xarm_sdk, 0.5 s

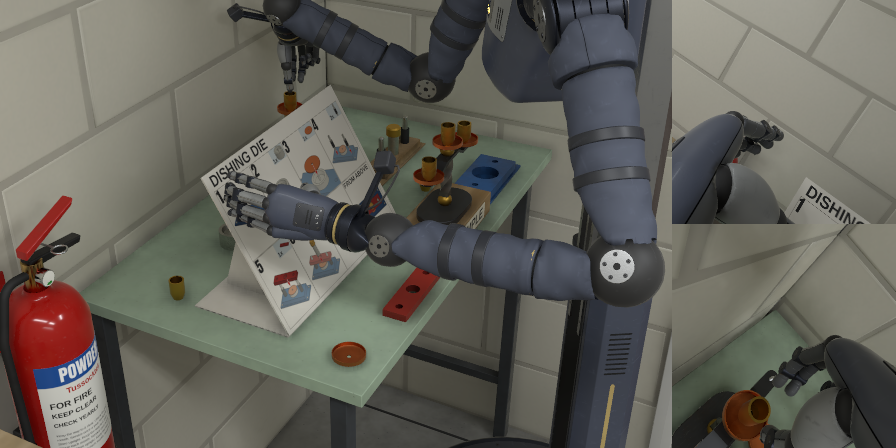R 431 -489 209, 0 0 -100, -29 -96 0, 36, tips 15 21 124, 24 73 125, 6 73 126, -10 41 66, -21 39 59. L 477 133 303, 36 -91 -18, -90 -29 -32, 96, tips 15 12 123, 21 -106 124, 4 -106 125, -13 -107 122, -28 -104 102. Base. Camera 447 1399 989, -4 -86 -51, -100 6 -2
right.set_servo_cartesian([431.2, -489.2, 209.0, 179.9, -0.1, -17.1])
right.set_gripper_position(323)
right.move_thumb(14.7, 21.2, 124.4)
right.move_index(23.9, 72.7, 125.3)
right.move_middle(6.3, 72.6, 125.6)
right.move_ring(-9.7, 40.6, 66.3)
right.move_little(-21.5, 39.0, 59.3)
left.set_servo_cartesian([476.5, 133.0, 302.7, -120.1, -68.6, -130.0])
left.set_gripper_position(850)
left.move_thumb(15.0, 12.0, 123.1)
left.move_index(21.1, -105.6, 124.2)
left.move_middle(4.0, -106.2, 125.3)
left.move_ring(-12.6, -106.9, 121.5)
left.move_little(-28.1, -104.4, 102.2)
base.move(0.0, 0.0, 0.0)

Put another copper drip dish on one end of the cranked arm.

right.set_servo_cartesian([420.8, -489.0, 220.3, 180.0, 0.0, -17.1])
right.set_gripper_position(321)
right.move_thumb(14.8, 20.9, 124.4)
right.move_index(23.8, 72.7, 125.2)
right.move_middle(6.3, 72.4, 125.6)
right.move_ring(-9.7, 40.6, 66.4)
right.move_little(-21.3, 39.0, 59.4)
left.set_servo_cartesian([476.6, 132.8, 302.6, -120.1, -68.5, -130.0])
